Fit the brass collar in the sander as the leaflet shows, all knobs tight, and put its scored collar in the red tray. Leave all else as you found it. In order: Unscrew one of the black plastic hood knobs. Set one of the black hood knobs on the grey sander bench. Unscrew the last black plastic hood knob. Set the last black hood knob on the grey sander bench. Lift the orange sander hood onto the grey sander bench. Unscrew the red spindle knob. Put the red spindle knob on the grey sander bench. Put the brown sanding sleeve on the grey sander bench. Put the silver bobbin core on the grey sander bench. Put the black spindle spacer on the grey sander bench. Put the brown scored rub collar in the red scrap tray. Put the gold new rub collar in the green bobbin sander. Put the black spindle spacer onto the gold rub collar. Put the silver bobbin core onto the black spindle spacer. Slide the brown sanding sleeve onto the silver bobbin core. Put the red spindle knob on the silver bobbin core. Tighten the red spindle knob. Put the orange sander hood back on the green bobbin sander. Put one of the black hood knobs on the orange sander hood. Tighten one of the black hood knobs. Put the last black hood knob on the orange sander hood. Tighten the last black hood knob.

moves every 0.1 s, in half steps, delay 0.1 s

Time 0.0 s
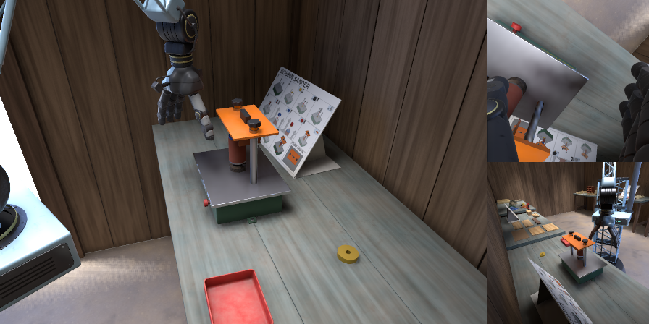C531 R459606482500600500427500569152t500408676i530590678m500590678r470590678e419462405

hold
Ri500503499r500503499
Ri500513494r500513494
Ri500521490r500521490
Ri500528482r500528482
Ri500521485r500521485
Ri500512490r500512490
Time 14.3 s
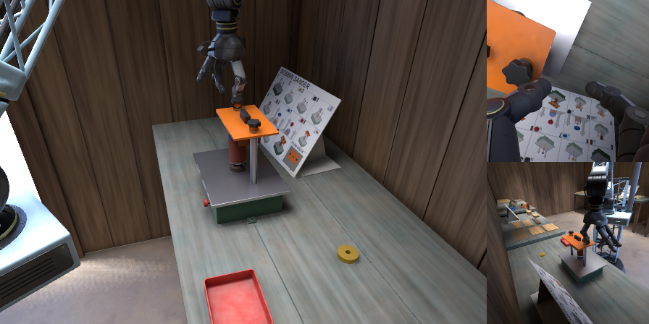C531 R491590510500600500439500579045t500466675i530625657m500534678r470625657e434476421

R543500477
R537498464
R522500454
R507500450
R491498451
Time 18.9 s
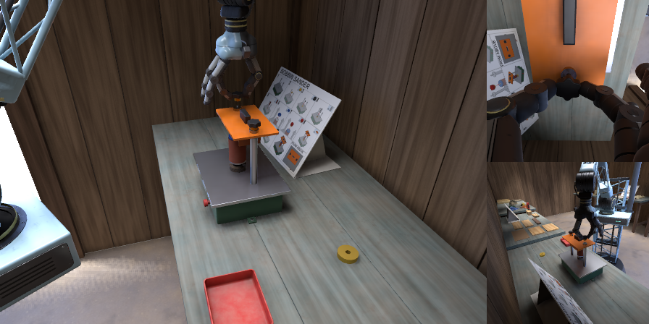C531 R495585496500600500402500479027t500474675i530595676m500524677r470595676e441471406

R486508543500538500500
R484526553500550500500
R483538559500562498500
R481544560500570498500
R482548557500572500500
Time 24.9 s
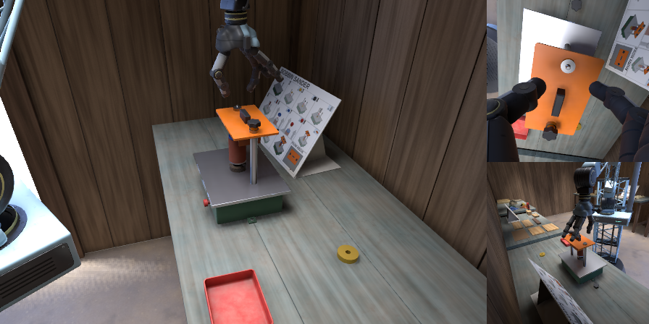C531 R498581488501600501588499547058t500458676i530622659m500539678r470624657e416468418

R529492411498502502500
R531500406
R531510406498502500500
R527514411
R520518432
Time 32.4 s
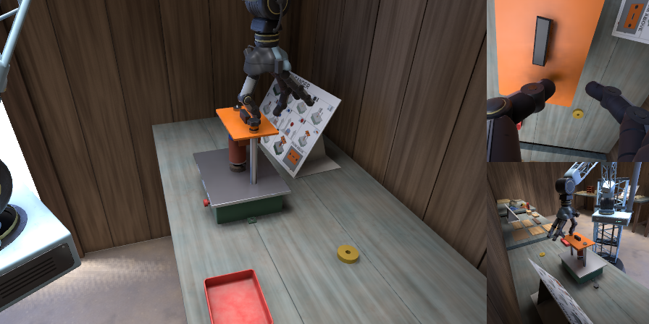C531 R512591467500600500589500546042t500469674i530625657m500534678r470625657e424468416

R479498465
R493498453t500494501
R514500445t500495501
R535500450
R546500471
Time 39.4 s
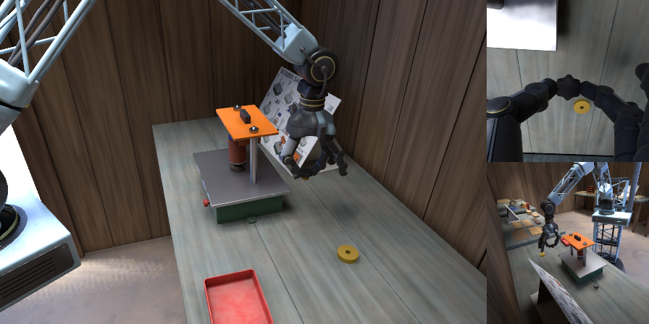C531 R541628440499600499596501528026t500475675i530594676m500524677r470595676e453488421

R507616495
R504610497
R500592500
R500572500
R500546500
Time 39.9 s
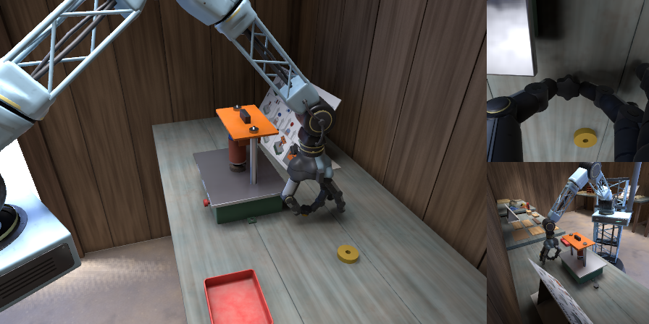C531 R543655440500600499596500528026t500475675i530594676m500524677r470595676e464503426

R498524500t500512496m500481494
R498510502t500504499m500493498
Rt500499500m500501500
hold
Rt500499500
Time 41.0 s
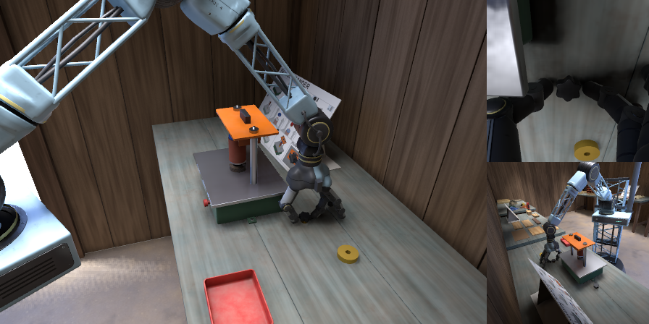C531 R543658440500600500596500528044t500466676i530608669m500533678r470607670e465505426

Rt500499500i500512491r500514489
Ri500510493
Ri500507495r500507495
hold
hold
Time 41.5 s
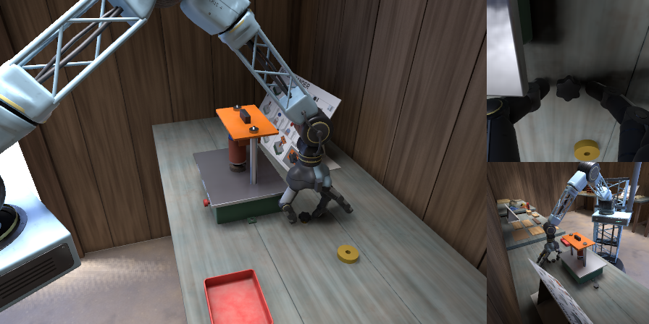C531 R543658440500600500596500528048t500463676i530624657m500534678r470624658e465505426

R500486500t500503500m500497500
R500470500t500504500m500496500
R500444500t500504500m500496500
R498424500t500504500m500496500r500500499e467458493
R496400503t500502500r500500499e458448490
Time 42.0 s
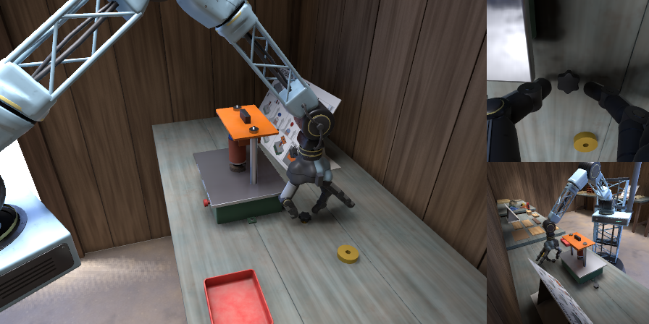C531 R543649440501600500596500528041t500467676i530623658m500531678r470624657e461498425

R493390505t500511497i500499501m500484495r500497503e453444483
R491384509t500502500i500501499m500499500r500501499e451444481
R486386512t500507499i500500499m500490498r500499502e449446481
R480390517t500498502i500502498m500506503r500501499e449450483
R477396520t500498501i500503497r500503497e449456485
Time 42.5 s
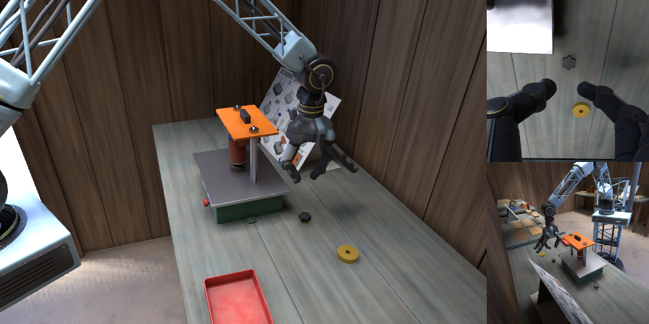C531 R540619442501600500596499528026t500473675i530622660m500522676r470622659e446482419

R472406526r500502498
R468414529r500501499
R463424534i500504496
R457432537
R452444542
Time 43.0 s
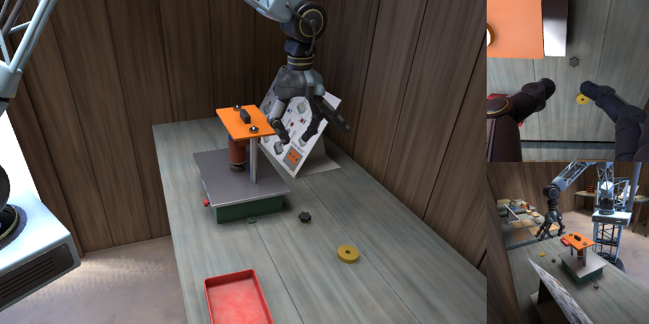C531 R531595450501600500596499528033t500471676i530622659m500527678r470625657e433472415

R448452546i500503497
R445462549
R439470552i500503497
R434482556500498502500
R432490559
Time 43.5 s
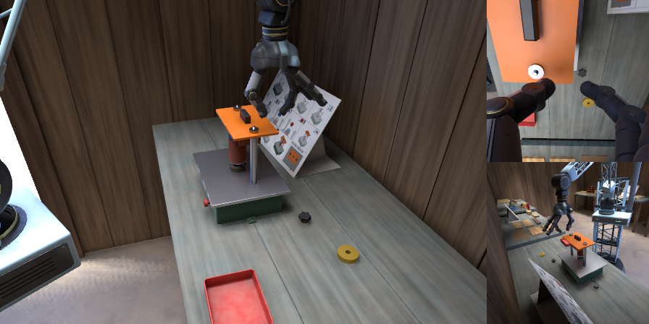C531 R516584463501600500596500528033t500471676i530621660m500527678r470625657e422467414

R437498554
R446504546i500503497
R462512532
R479520519
R489536510i500503497
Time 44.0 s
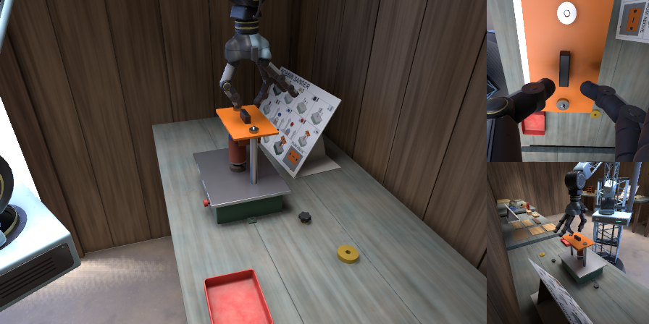C531 R502585475500600500596500529033t500471676i530620661m500527678r470625657e416467417

R496546503e503512520
R500540500i500503497
R500524500t500501500i500506495m500498500
R500512498t500505500m500495500
Rt500508500m500491500
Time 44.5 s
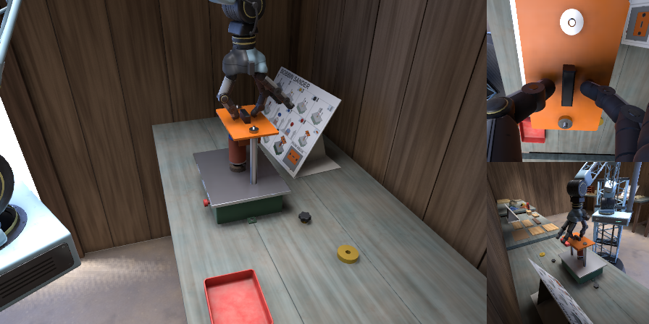C531 R501594476500600500596500529032t500471676i530620661m500526678r470625657e417469420

Rt500511500m500489500
Rt500502500m500496499
Rt500511496i500498501m500483493r500495504
Rt500501500i500501499m500500499r500499500
Rt500504501m500501501r500501499
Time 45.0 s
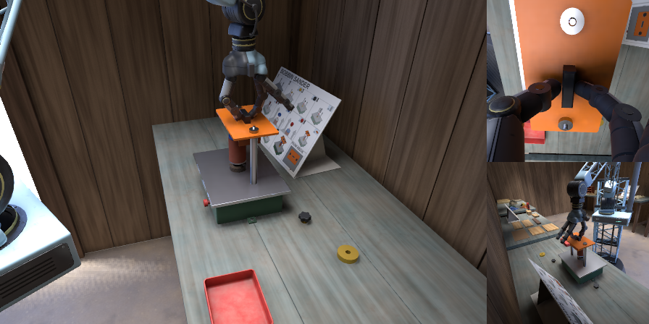C531 R501595476500600500596500529012t500480675i530622660m500516677r470623659e417469420

Rt500507498i500502498m500489496r500500501
Rt500517493i500498501m500472487r500496504
Rt500525487i500494505m500460477r500493506
Ri500493506r500492506
Rt500525487i500494504m500461477r500492506
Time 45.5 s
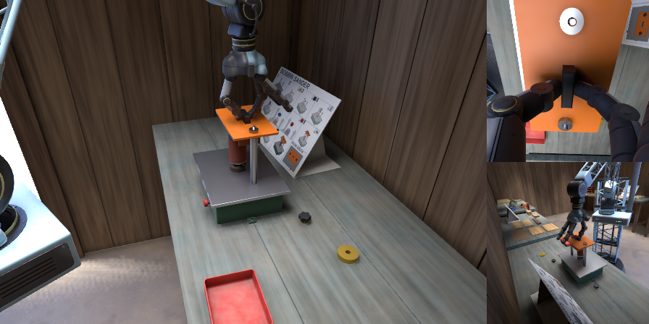C531 R501595476500600500596500529009t500482675i530615665m500515677r470619662e417469420

Ri500495503m500461478r500492506
Ri500496503r500492505
R500496500i500493504r500492505
R500488500i500493504r500492505
R500474500i500497502r500492505
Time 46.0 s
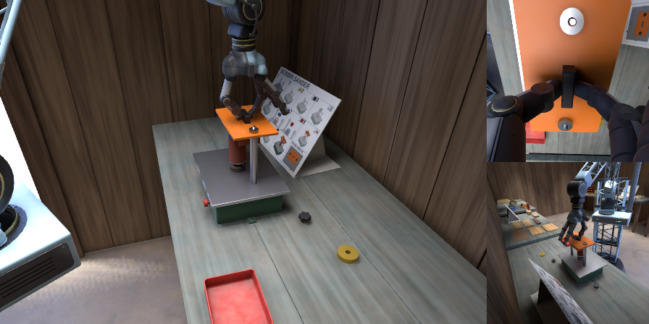C531 R501595476500600500596500529009t500483675i530607671m500515677r470607670e417469420

R500452500i500496502r500492505
R500434500500498500500
R498424502500490500500i500497501m500461477
R495426507500484500500i500497501
R490434514500482500500i500497501
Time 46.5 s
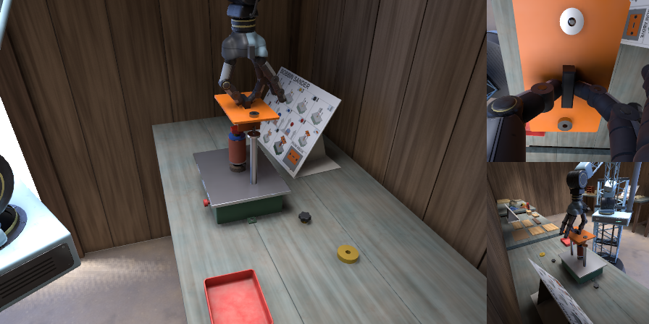C531 R501580476500600500594500534009t500483675i530601674m500515677r470599675e414464414

R483446521500480500500i500495502
R478460528500480500500
R473472534498480500500i500496502
R466484543498478500500
R460494555500474500500
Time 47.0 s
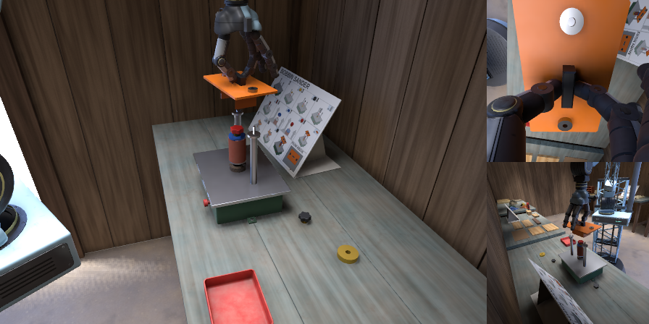C531 R495568483500600500586500551009t500483675i530596676m500515677r470598675e411463413

R453506562500468502500
R448516568500464502500
R444524571500460500500
R444526569500458500500e489516534
R447532565500460500500
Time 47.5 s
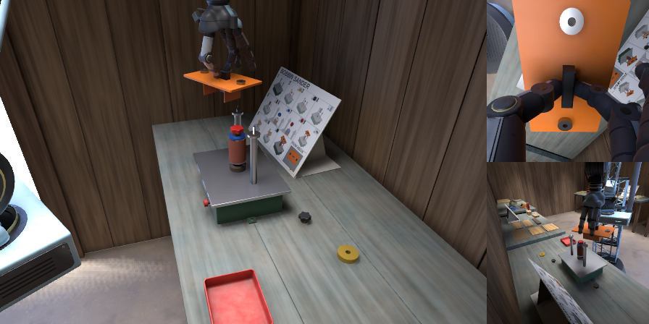C531 R481572501500600499564500576009t500483675i530594677m500515677r470598675e410467420

R453538562502460500500
R456544557502460500500
R457546553500460502500
R461554550500460502500
R464558546502460500500
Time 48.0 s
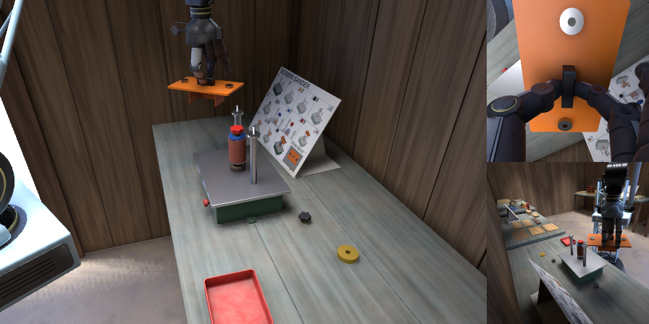C531 R469584517500600499531501595009t500483675i530594677m500515677r470598675e410473430

R467564539502462500500
R471568537502462500500
R474574532500460500500
R478578528500460500500
R481582523502462500500
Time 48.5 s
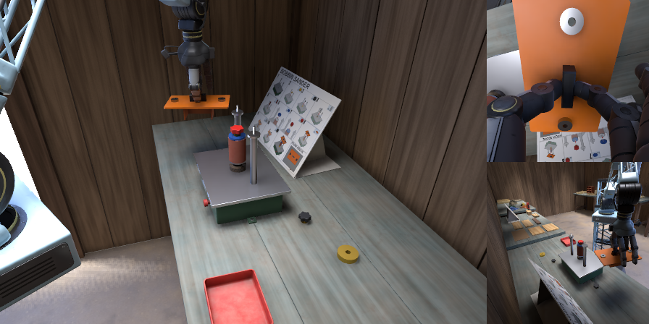C531 R461603528500600499493501600009t500483675i530594677m500515677r470598675e414482439

R483588521502462500500
R486592514500462500500e515542536
R490592512500464500500e517544536
R493590507502468500500e521542531
R496582503502474500500e522538527
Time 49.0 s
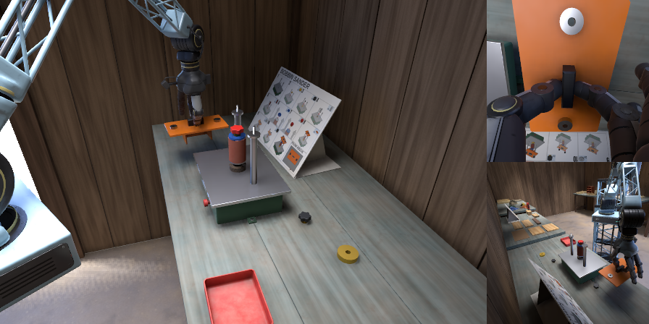C531 R457629533500600499459501591009t500483675i530594677m500515677r470598675e419493449

R498568500502480502500e517534522
R498552500500488500500e513526516
R500534498500494500500e508518511
R500520498t500519492m500469484e503508506
R500508498t500506498m500489496e502504502
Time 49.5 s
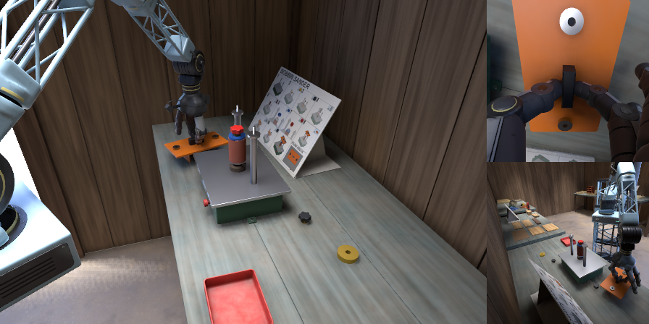C531 R457644533500600499447500585009t500483675i530594677m500515677r470598675e422500454

R500504500t500499500m500500501
Rm500501500
Rt500500499m500501500
Rt500500499m500501499
Rt500498500m500503500
Rt500493500i500510495m500508500r500509495
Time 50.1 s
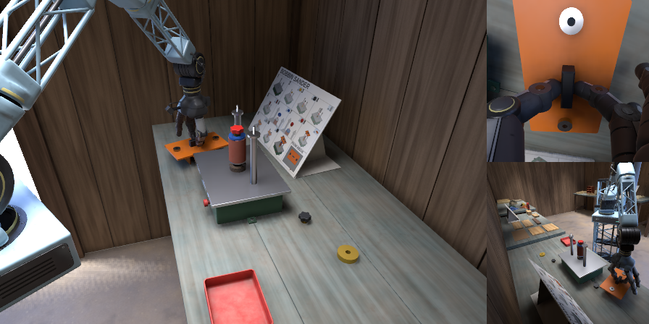C531 R457645533500600500447500585015t500480675i530594677m500517677r470598675e422500454

Rt500489501i500517491m500510501r500515491
Rt500487501i500517491m500509501r500519487
Rt500488501i500516489m500508501r500517488
Rt500491501i500513490m500506501
Rt500494501i500510492m500506501r500508493
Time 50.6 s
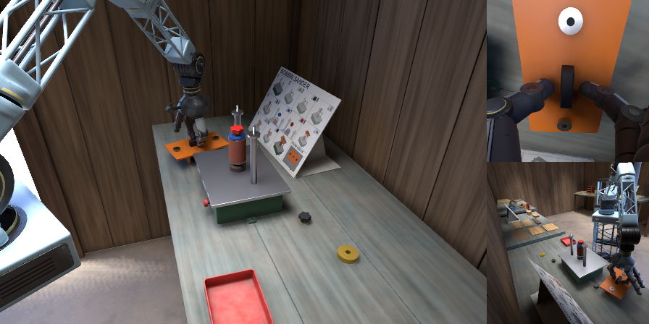C531 R457645533500600500447500585037t500467675i530616664m500527678r470620661e422500454

Rt500501501i500509493m500502501r500505496
Rt500508498i500502498m500488497r500500499
Rt500519494i500495504m500472490r500494505
Rt500528490i500493506m500459481r500493506
Rt500499502i500503497m500509503r500503497
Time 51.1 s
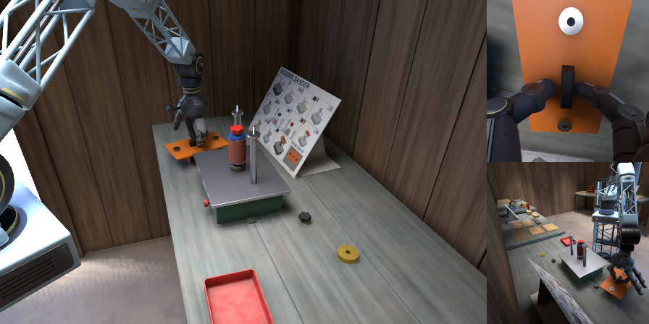C531 R457645533500600500447500585011t500477673i530619662m500511672r470619662e422501454

Rt500493503i500506495m500520506
Rt500491504m500523507
R500500500m500512503
R500500498t500494502m500505501
hold
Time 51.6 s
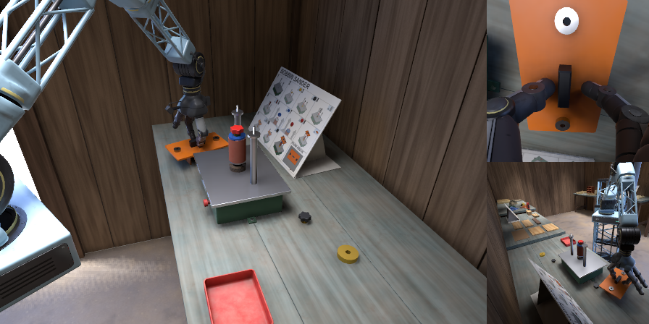C531 R457644533500600500447500585037t500469677i530625657m500530678r470624657e422500453

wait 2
R502488500t500494500m500504500
R502468500t500489500m500508500
R502440498502498500500t500490499m500509500
R503418493500496500500
R510404484500492500500t500497499
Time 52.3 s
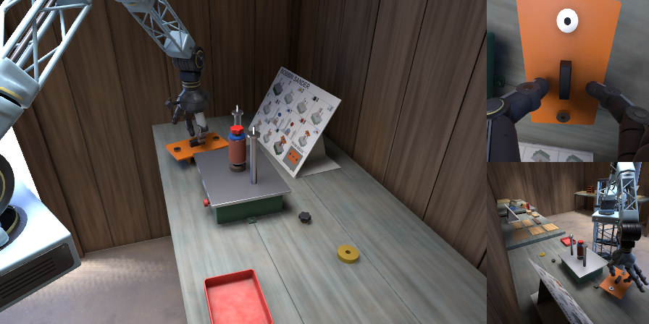C531 R457635533500600500446500584054t500460676i530625657m500537679r470624657e421494449

R518400473500490500500
R530402457498488500500
R538408442498484500500
R546418430498482500500
R553424419498482502500
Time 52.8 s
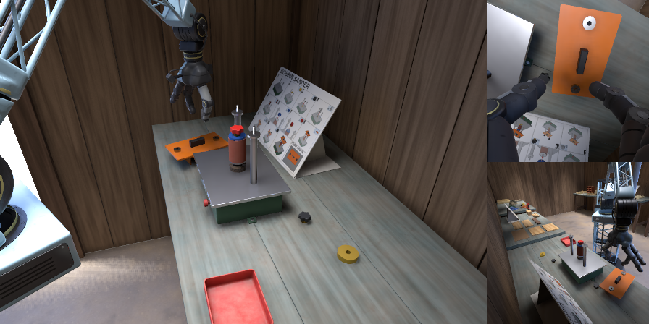C531 R464610522501600501436500577058t500458676i530625657m500539678r470624657e422478431

R558432415498482502500e508454430
R561440410498482500500
R561446406498482500500
R564452403498482500500
R565464405498484500500
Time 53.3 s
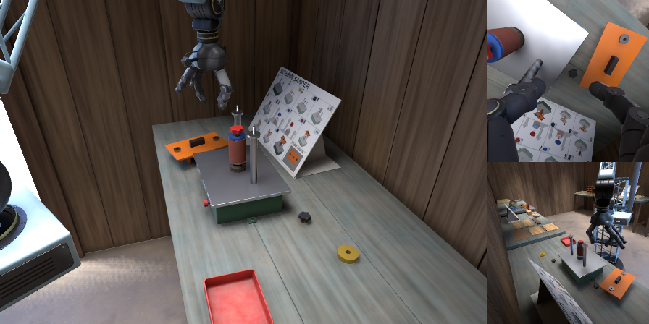C531 R479593498500600501423500564058t500458676i530625657m500539678r470624657e424467412

R558476413498486500500
R548492426498488500500
R540508440498490500500
R530528457498494500500
R520542469498494500500
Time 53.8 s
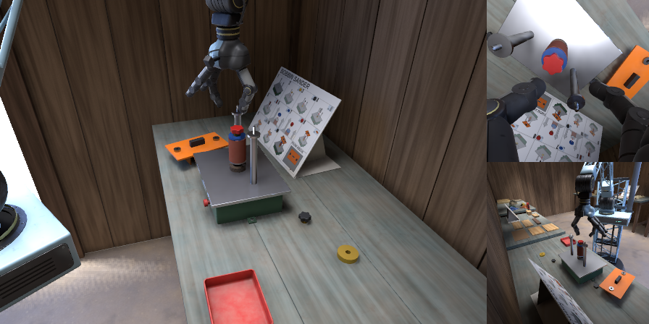C531 R493590477500600500416500555058t500458676i530625657m500539678r470624657e428464402

R511554482
R505558491500496498500
R502550498
R500532498
R500514498
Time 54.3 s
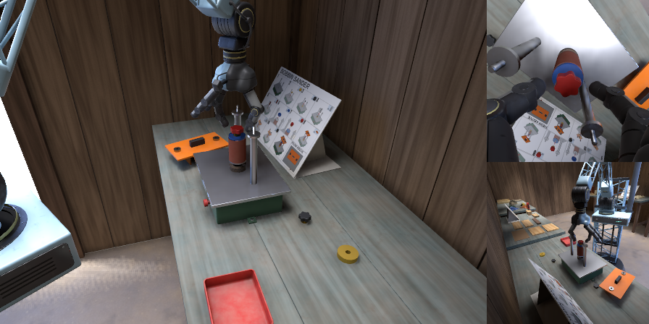C531 R495604474500600500414500552058t500458676i530625657m500539678r470624657e433467405

hold
hold
R493500505t500502500m500498500
R488500514t500505500m500495500
R491500534
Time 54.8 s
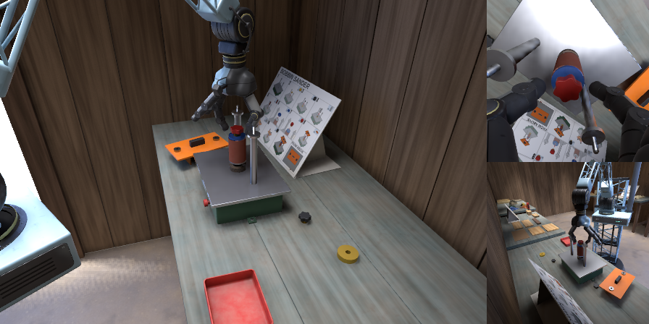C531 R494605474500600500414500552057t500459676i530625657m500539678r470624657e432467406

R495500551i500499501m500494499r500500501
R484500553t500513497i500496503m500482495r500498502
R466500541t500522494i500493506m500471490r500494505e485504522
R454498517t500522494i500492507m500474491r500493506
R448498494t500499501i500503497m500513504r500502498
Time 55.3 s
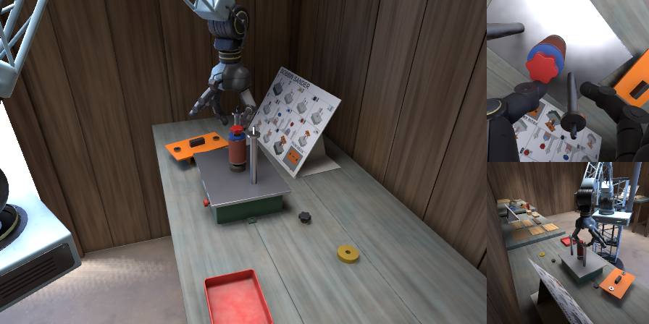C531 R489605485500600500414501551023t500469674i530620661m500516672r470621660e430469412

R455498470
R467498456r500505496
R488500449500500502500t500491502i500503497
R510500446t500492501i500503497
R534500459t500491502i500503497
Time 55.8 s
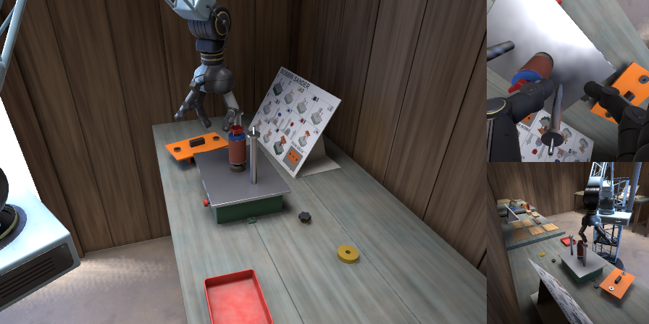C531 R480604476500600500414500551041t500469675i530619662m500533678r470625656e425463404

R548500481t500490502i500506494
R554502508
R551502531t500492501
R534502550
R514500556t500501500
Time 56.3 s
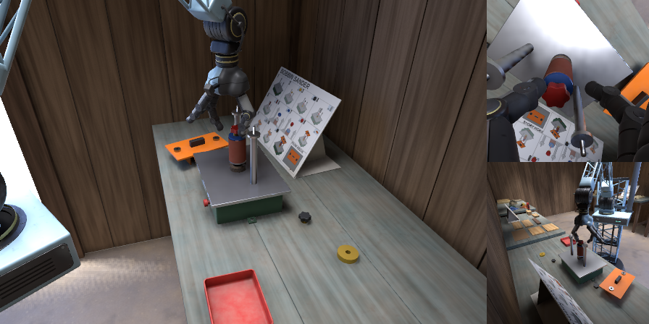C531 R492604476500600500415500552054t500457677i530619662m500534678r470625657e432467407

R490498552t500504499
R472500541t500506499
R456500519t500508499
R447500496t500510499
R449500467t500510499
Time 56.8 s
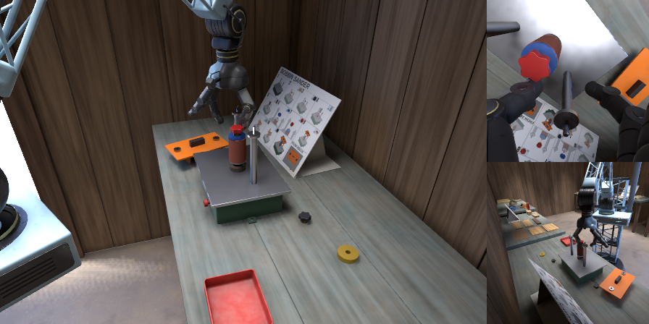C531 R487604486500600500414500550052t500458676i530619662m500534678r470625657e429468410

R463500445t500506499
R491500439
R512502446t500497500
R531500461t500495501e504496489
R546500481t500493502
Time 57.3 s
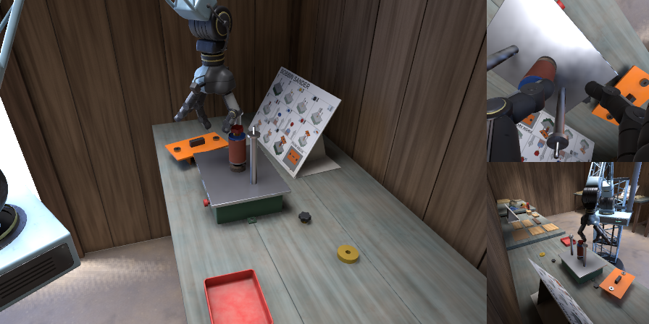C531 R482604474500600500414500551040t500470674i530619662m500534678r470625657e426463403

R553500506t500492502
R553500531t500491502
R541502559t500492501
R515504562
R488498552t500502500
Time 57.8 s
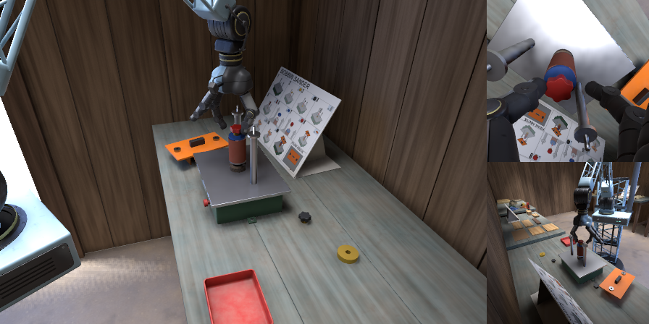C531 R493604478500600500415500552053t500457677i530619662m500534678r470625657e432468409

R470498541t500505500
R455500521t500507499
R447500496t500509499
R451500467t500509499
R463500443t500506499
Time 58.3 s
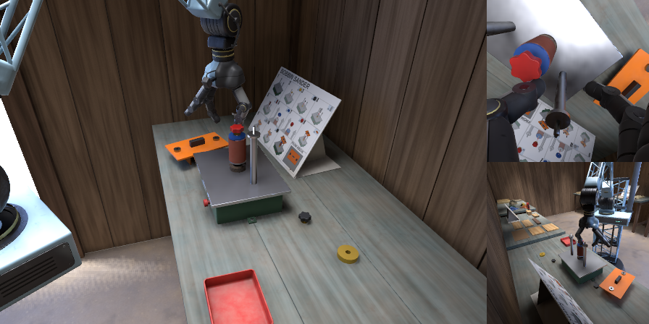C531 R484604485500600500413500550046t500464676i530619662m500534678r470625657e427466409

R489500439t500499500
R512502446
R533502461t500495501
R546500481t500493502
R552500506t500492502
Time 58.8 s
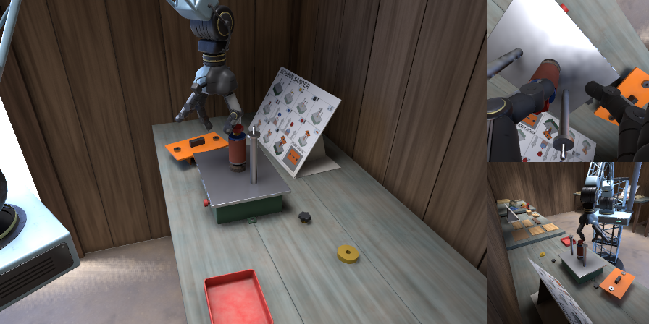C531 R484603472500600500414500551041t500470674i530619662m500534678r470625657e427464403

R549500529t500491502
R533502533t500493501
Rt500499500
R499498504t500502500
Rt500504499
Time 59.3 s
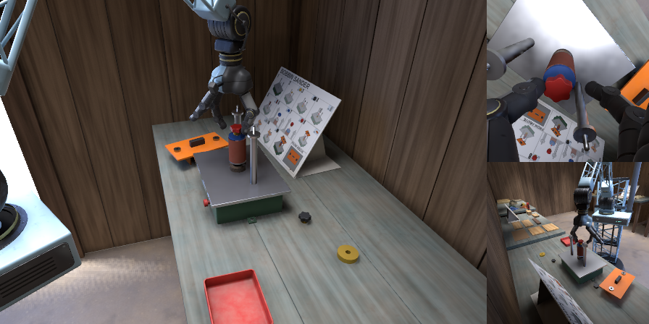C531 R492603475500600500415500552054t500457677i530619662m500534678r470625657e431466406

R501500506t500506499
R504500526t500507499
R507500545t500508499
R492500552t500510498
R472500541t500510498
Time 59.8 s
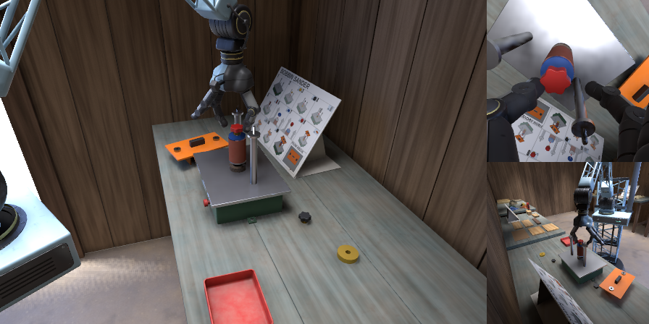C531 R493604481500600500414500552052t500458677i530619662m500534678r470625657e432469410

R457498521t500510498
R451500499t500509498
R454500475t500507499
R465500455t500502500e470478476
R484500446t500499501
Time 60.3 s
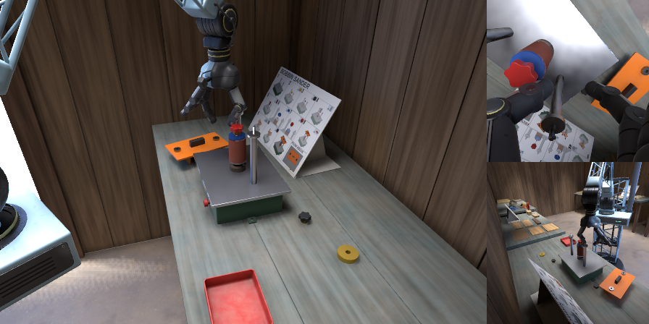C531 R482603483500600500414500551040t500471674i530619662m500534678r470625657e426465408

R502500447t500495502
R524500458t500493502
R541500474t500492502
R548500497t500491502
R552500521t500490502
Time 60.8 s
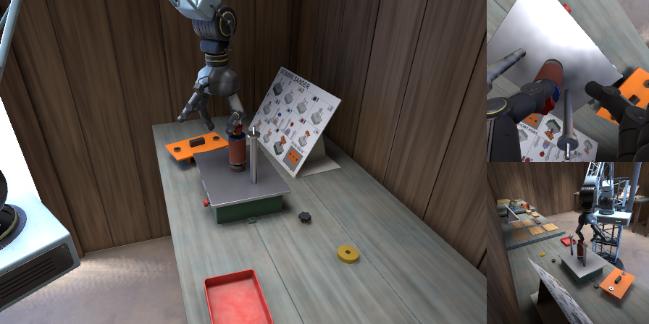C531 R485603472500600500414500552041t500470675i530619662m500534678r470625657e427464404

R548500548t500490501
R527502561
R500500555t500501499
R481498547t500504499
R464500532t500506499
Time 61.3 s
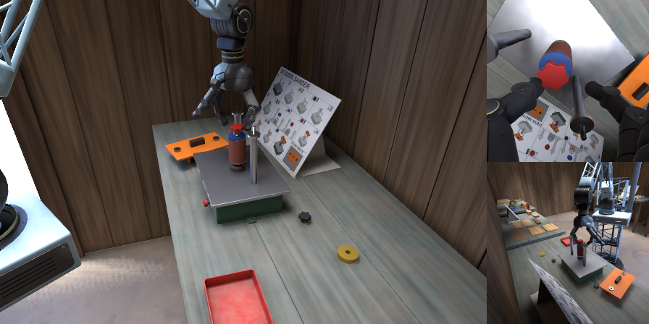C531 R492603482500600500414500552055t500456677i530619662m500534678r470625657e432469411

R453500513t500508499
R451500485t500509499
R454500464t500509499
R463500469
R474502490
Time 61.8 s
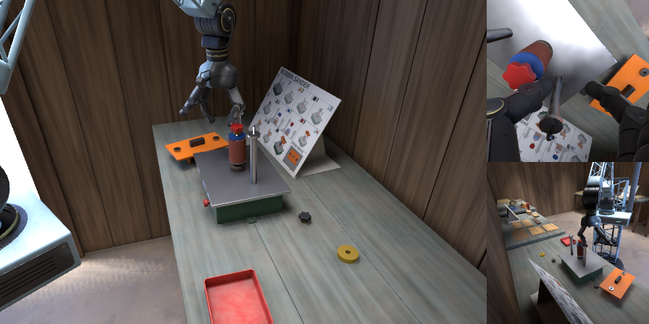C531 R481603482500600500414500550043t500468675i530619662m500534678r470625657e426465408

R483502480t500497501
R495498452t500497501
R517496439t500497501
R537500448
R554502468t500498500
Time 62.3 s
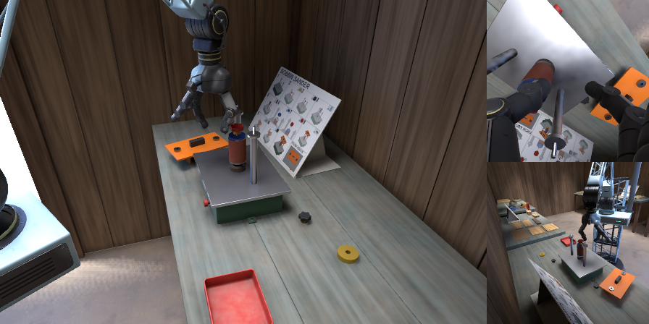C531 R481603472500600500414500552046t500465676i530619662m500534678r470625657e425462402

R561500487
R559500514
R547500531
R528502526e512516525
hold
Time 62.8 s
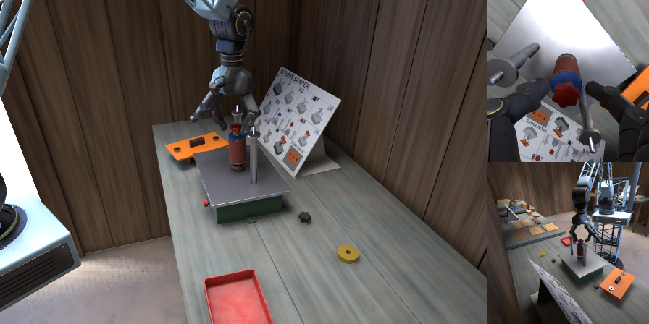C531 R495603473499600500414499552047t500463676i530619662m500534678r470625657e432467406

hold
hold
hold
hold
hold
